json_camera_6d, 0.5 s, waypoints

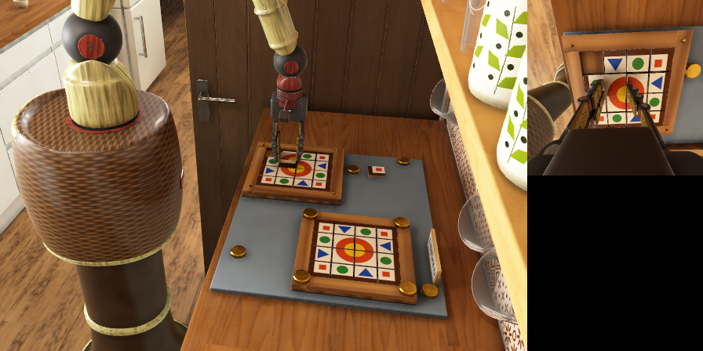R 67 -63 1488, 1 79 61, 99 9 -12, 45. Base. Camera 843, 0 -83 -55
{"arm": {"position": [0.067, -0.063, 1.488], "rotation": [0.152, -0.606, 0.781, 0.988, 0.088, -0.124], "gripper": 0.045}, "base": [0.000, 0.000, 0.000]}

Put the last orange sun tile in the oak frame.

{"arm": {"position": [0.068, -0.062, 1.489], "rotation": [0.155, -0.608, 0.779, 0.988, 0.090, -0.126], "gripper": 0.035}, "base": [0.000, 0.000, 0.000]}
